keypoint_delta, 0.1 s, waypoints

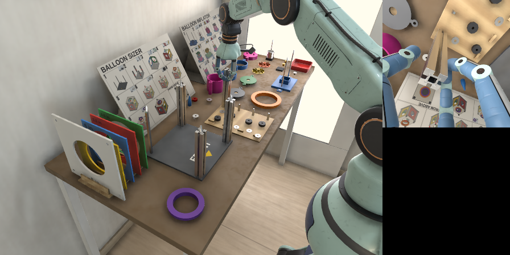R 142 532 1042, 0 100 0, -52 0 -85, 28, tips 0 -49 147, 7 4 147, -7 4 147. Base. Camera 690, 0 60 80, 100 0 0

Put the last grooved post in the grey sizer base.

R500500500496500494504500506t500511501i500500499m501500500 B500500500
